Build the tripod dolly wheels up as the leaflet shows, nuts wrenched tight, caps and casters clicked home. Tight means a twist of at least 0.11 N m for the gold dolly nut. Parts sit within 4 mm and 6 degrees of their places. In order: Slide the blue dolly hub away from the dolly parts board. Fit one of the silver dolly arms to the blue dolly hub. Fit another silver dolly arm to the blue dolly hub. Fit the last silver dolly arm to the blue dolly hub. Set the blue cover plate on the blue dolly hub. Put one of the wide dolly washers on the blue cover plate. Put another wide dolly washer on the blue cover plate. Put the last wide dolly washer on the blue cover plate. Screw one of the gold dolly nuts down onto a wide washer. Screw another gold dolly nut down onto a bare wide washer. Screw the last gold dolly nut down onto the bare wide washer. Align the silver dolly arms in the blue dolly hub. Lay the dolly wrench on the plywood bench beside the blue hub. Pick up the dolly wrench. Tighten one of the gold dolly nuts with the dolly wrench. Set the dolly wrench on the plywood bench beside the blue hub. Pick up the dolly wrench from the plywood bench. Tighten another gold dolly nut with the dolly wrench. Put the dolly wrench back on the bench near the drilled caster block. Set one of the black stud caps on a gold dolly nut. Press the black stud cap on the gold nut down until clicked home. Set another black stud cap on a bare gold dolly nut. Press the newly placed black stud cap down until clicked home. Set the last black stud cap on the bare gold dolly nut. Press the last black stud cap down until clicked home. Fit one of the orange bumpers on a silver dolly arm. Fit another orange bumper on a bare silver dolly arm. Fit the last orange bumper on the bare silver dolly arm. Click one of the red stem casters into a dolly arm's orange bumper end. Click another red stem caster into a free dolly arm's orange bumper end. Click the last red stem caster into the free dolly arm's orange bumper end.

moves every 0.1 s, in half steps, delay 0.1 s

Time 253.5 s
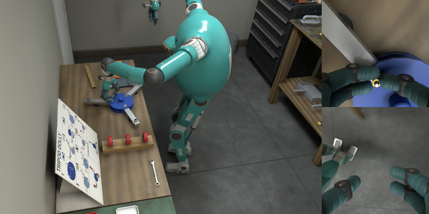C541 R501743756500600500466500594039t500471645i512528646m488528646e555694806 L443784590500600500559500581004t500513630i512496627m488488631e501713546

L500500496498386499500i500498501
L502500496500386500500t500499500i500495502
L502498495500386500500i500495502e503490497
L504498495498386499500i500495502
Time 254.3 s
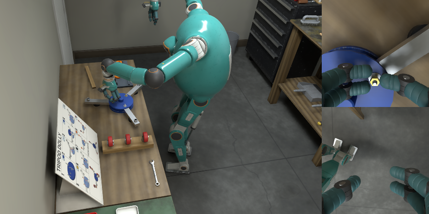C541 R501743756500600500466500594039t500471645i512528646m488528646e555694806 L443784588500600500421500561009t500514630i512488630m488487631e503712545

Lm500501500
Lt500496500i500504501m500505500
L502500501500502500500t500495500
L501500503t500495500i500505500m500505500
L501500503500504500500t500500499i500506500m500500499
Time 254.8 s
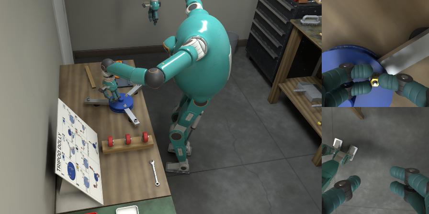C541 R501743756500600500466500594039t500471645i512528646m488528646e555694806 L443784587500600500420500560005t500512630i512490631m488489632e503712545

L501502503500512500500t500499498i500501499m500503498
L498502504500550500500t500496497i500502498m500506497
L498500505500590500500t500493496i500503497m500508496
L498500505502610501500t500492495i500504497
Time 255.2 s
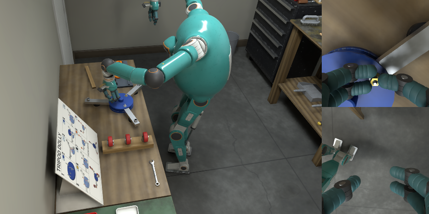C541 R501743756500600500466500594039t500471645i512528646m488528646e555694806 L443784588500600500430500572004t500512630i512494630m488488631e502713546

L498500505502614501500t500492495m500509495
L499500506500614500500i500502499
L499500506500614500500t500492495m500510495
L502500505502614501500
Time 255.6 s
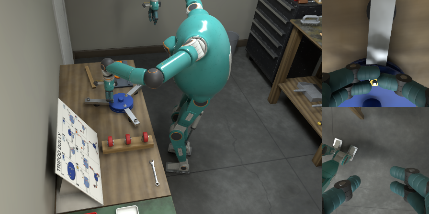C541 R501743756500600500466500594039t500471645i512528646m488528646e555694806 L443784589500600500506500600001t500511630i512497627m488488632e502713546

L503500503502612501500e500494500
L503500503500612500500
L503500503500606500500
L502500501502568501500
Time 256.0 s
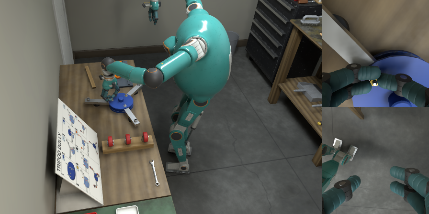C541 R501743756500600500466500594039t500471645i512528646m488528646e555694806 L443784590500600500578500563001t500511630i512498627m488488632e501713547

L500500500502526501500
hold
hold
L496500498500498500500t500494496m500508496
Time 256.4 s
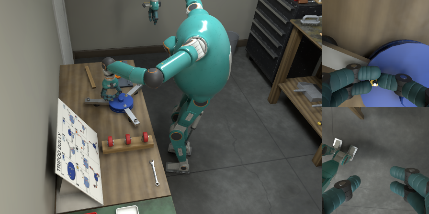C541 R501743756500600500466500594039t500471645i512528646m488528646e555694806 L444784591500600500593500536001t500511630i512498627m488488632e502713546

L496500498500488500500t500498499m500503499
L495500496498448499500t500501500i500499500m500499500
L494500495498408499500t500502500i500498500m500497500
L494502493500390500500t500504500i500496500m500495500
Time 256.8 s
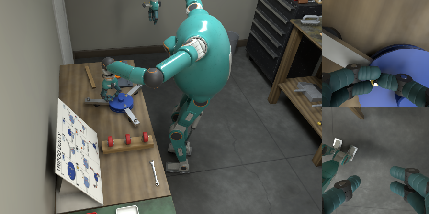C541 R501743756500600500466500594039t500471645i512528646m488528646e555694806 L443784590500600500581500558002t500512630i512497627m488489632e501713546

L496502494500386500500m500497500
L498500495498386499500t500502500i500496501m500499500e500494500
L500500496498386499500t500500499i500495501
L502500495500384500500i500495502m500501499
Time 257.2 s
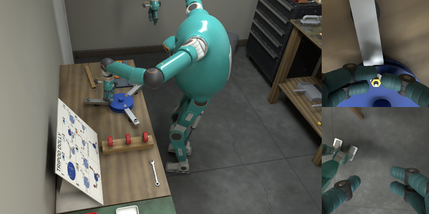C541 R501743756500600500466500594039t500471645i512528646m488528646e555694806 L442784589500600500511500599009t500515630i512493628m488485632e501713546

L502500495500386500500i500496502m500502499
L504500495500386500500t500499500i500497502
L504500495498394499500
L503500497500432500500
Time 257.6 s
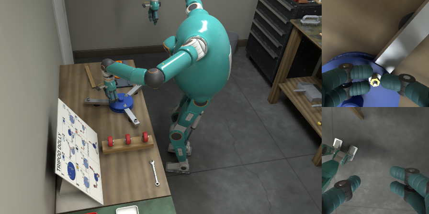C541 R501743756500600500466500594039t500471645i512528646m488528646e555694806 L443784588500600500433500574010t500514630i512489630m488487631e502713546

L500500500500474500500i500499501
hold
hold
L500500500500502500500t500496500i500504500m500504500
L501500503500504500500t500495500i500505500m500505500
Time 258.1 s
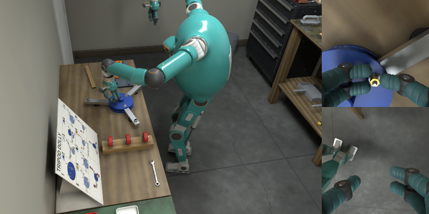C541 R501743756500600500466500594039t500471645i512528646m488528646e555694806 L443784588500600500419500559010t500514630i512488631m488487631e503713545

L501500503500504500500t500495500i500505500m500505500
L499500502500512500500t500501500i500505500m500500499
L499502502500550500500t500499498i500501499m500503498
L498502504500590500500t500496497i500502498m500505497
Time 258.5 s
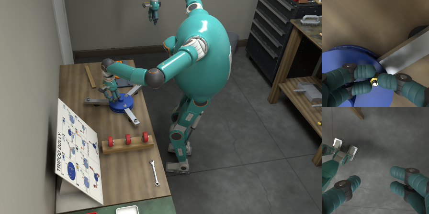C541 R501743756500600500466500594039t500471645i512528646m488528646e555694806 L443784588500600500422500563003t500511631i512493631m488489632e503713546

L498500505500610500500t500492495i500503497m500507496
L498500505502614501500e494496504
L498500505502614501500t500492495i500503498m500508496
L500500504500614500500t500492495m500509496
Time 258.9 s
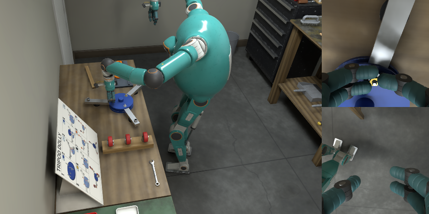C541 R501743756500600500466500594039t500471645i512528646m488528646e555694806 L443785589500600500485500599002t500511630i512496628m488488631e502713546

L500500504500614500500
L500500504502616501500t500492495i500501500
L503500503502614501500
L503500503502606501500
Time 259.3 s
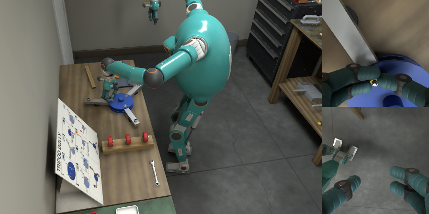C541 R501743756500600500466500594039t500471645i512528646m488528646e555694806 L443784590500600500564500577001t500511630i512497627m488488632e501713546

L502500501500566500500
L498500499500526500500
hold
hold
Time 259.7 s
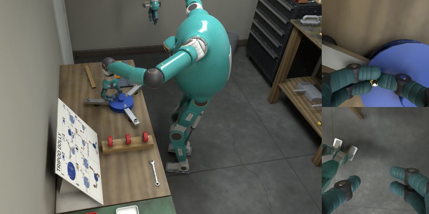C541 R501743756500600500466500594039t500471645i512528646m488528646e555694806 L444784590500600500593500536000t500511630i512498627m488488632e502713546

L496500498500496500500t500494496m500507497
L496500498500488500500t500498499m500503499
L495500498500450500500t500501500i500499500m500499500
L494500495500408500500t500502500i500498500m500497500e499494502
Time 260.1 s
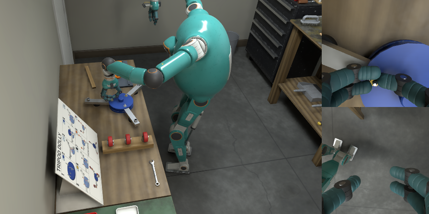C541 R501743756500600500466500594039t500471645i512528646m488528646e555694806 L444784590500600500592500539000t500511630i512498627m488489632e502714546

L494502495500388500500t500504500i500496500m500495500
L496500494500386500500i500496500
L500502496498386499500i500496501m500499500
L501500494498384499500t500500499i500494502m500501500
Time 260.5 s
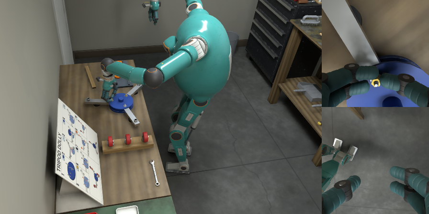C541 R501743756500600500466500594039t500471645i512528646m488528646e555694806 L443785589500600500542500591008t500514630i512495627m488485632e502713546

L501500494498384499500m500502499
L501500494500386500500i500495502
L502500496500386500500
L503500497498394499500
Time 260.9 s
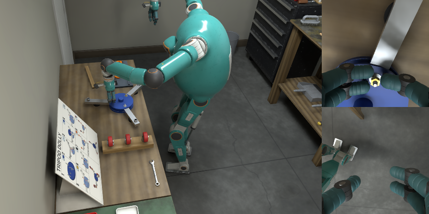C541 R501743756500600500466500594039t500471645i512528646m488528646e555694806 L443785588500600500459500591010t500515630i512489629m488486631e502713546

L503500497498432499500i500499501m500501500
L503500499500476500500t500499500
L500500500500496500500
hold
